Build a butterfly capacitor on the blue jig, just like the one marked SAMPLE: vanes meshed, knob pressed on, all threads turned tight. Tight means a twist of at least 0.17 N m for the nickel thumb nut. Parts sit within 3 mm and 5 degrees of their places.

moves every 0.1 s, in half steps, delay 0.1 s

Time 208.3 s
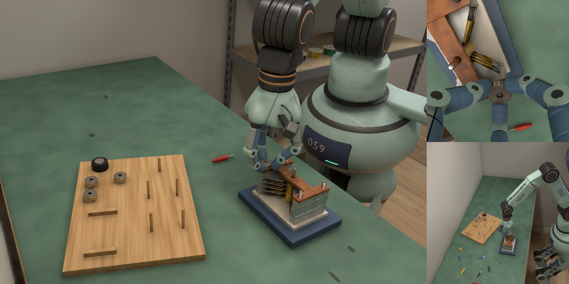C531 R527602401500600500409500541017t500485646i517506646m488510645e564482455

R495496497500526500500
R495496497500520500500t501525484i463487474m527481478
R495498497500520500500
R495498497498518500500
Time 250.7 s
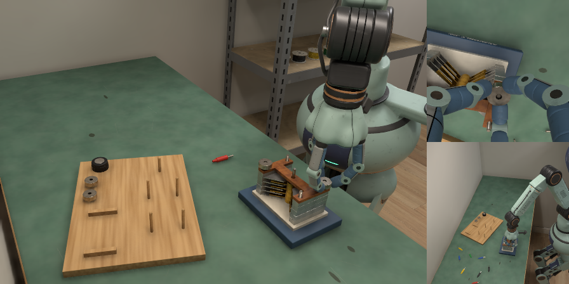C531 R551602387500600501516501401016t500485645i516505645m487510646e571482450

R499496496498610500500
R498496498500604500500
R498498498500588498500
R498496498500566500500
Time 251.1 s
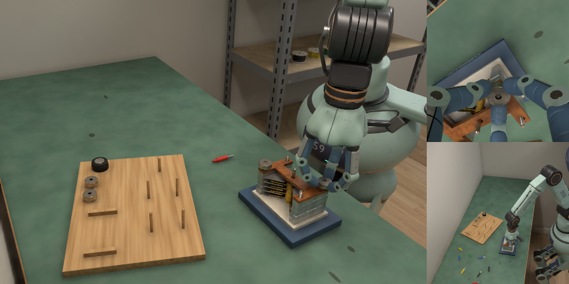C531 R551602387500600500439500421016t500485645i515506645m486509646e571482450

R498496498500558500500i466490477m529478476
R498498498500556500500
R496496499498556500500
R496496501498554500500
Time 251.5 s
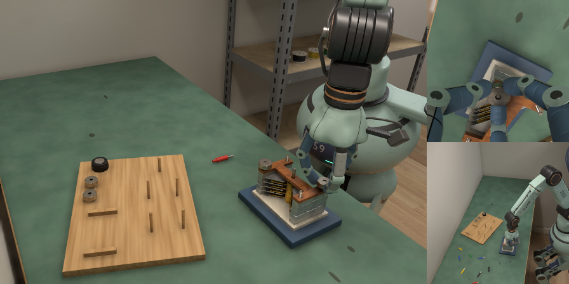C531 R551602387500600501409500458016t500485645i515506645m485509646e571482450

R498496500500554500500
R498496500500554500500i466491476
R498496500500556500500
R498496500500556500500
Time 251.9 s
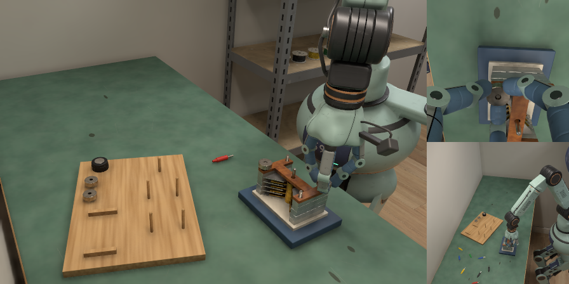C531 R551602387500600500400500498016t500485645i515506645m485509646e571482450

R498496500500554500500
R498496500500554500500
R498496502500556500500
R498496502500558500500
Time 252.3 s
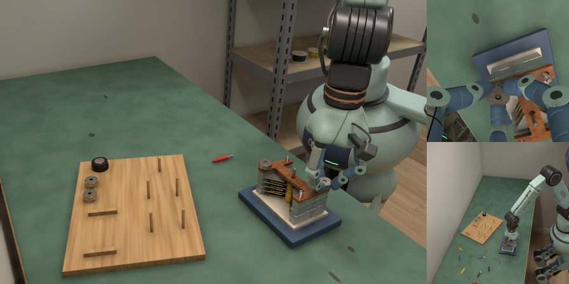C531 R551602387500600500408500538016t500485645i515506645m485509646e571482450

R498496502500556500500i465492476
R498496502500554500500
R498496502500554500500
R498496502500554500500
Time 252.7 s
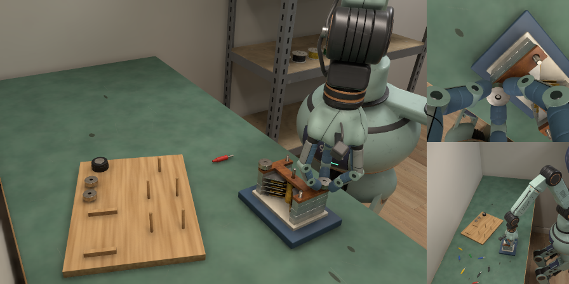C531 R551602387500600500431500573016t500485645i515506645m485509646e571482450

R500496502500540500500
R500496502500528502500
R500496502500522502500t501523486i465493476m529476475
R500496502500518500500
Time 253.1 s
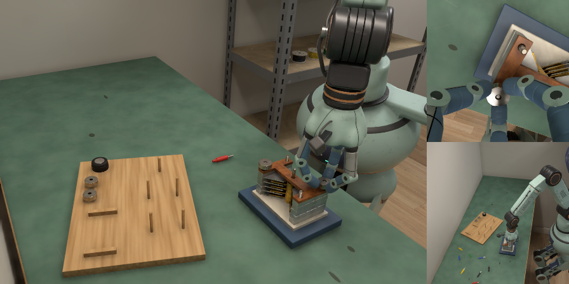C531 R551602387500600500457500590016t500485645i515506645m486510646e571482450

R500496502500518500500
R500496502498518500500
R500496502498520500500
R500496502500520500500
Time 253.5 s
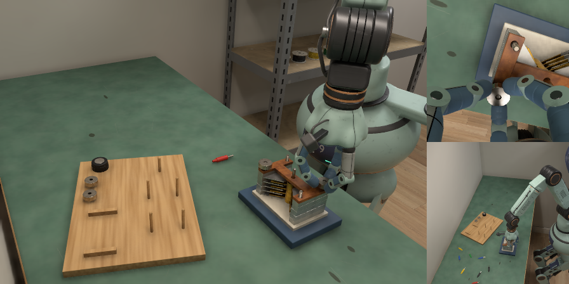C531 R551602387500600500469500595016t500485645i515506645m486510646e571482450

R500496502500518500500t501523486i464494476m528475475
R500496502500520500500
R500500502500500500500
hold
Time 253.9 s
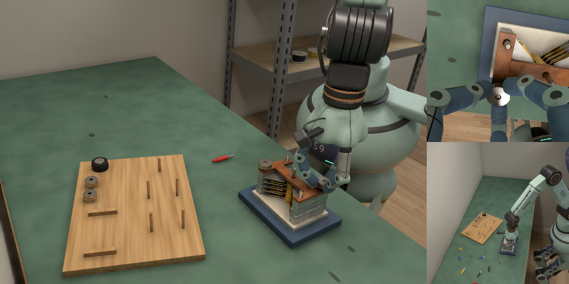C531 R551602387500600500483500599016t500485645i515506645m486510646e571482450

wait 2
Rt501523486i464495476
hold
R500498502500506500500
R500498502500514500500
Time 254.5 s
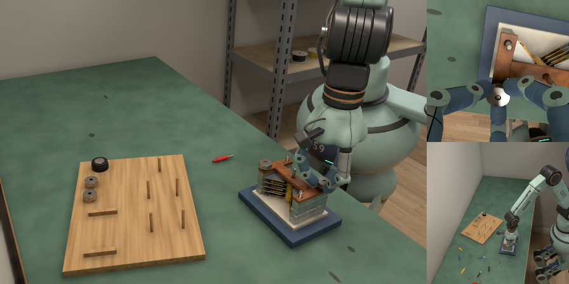C531 R551602387500600500479500598016t500485645i514507645m485510646e571482450

R502500502500520500500
R502500502500522500500
R500498502500518500500
hold
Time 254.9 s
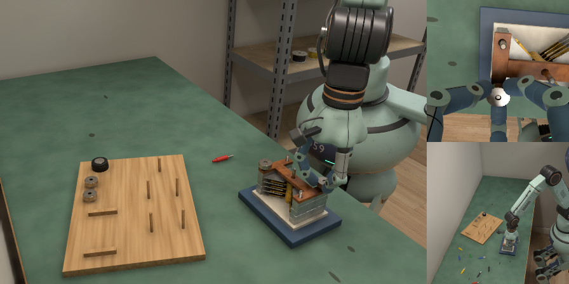C531 R551602387500600500491500600016t500485645i514506645m485510646e571482450

hold
Rt501516491i473493483m522481483
R502496502t500505498i492499497m507494497
Rt500499500i501501500m499500500
R502492500t500497500i502503500m497501500
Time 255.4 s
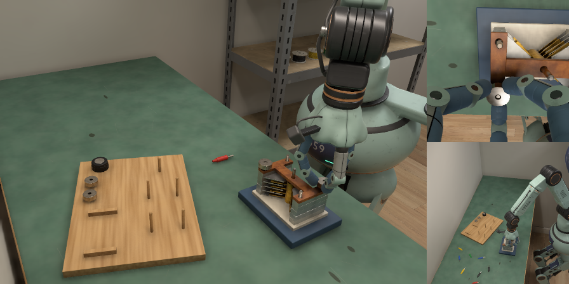C531 R551602387500600500495500600018t500484646i516506646m485511647e571482450

R500478500t500495500i504504500m495502500
R498464500500498500500t500490500i507507500m492503500
R486462503500488500500t500492501
R468468502500474500500i504504501m496502500
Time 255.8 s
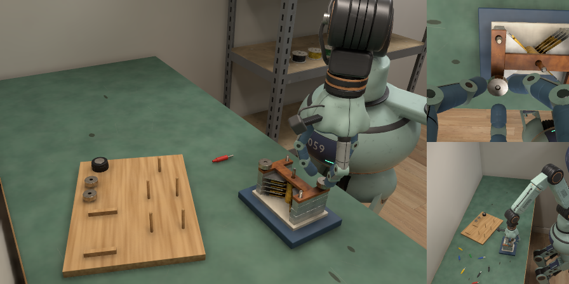C531 R550596387500600500493500600032t500476646i521511646m479513647e572481452

R434482504500450500500m499500500
R405496506500426500500
R383502506500412500500
R371500506500406502500
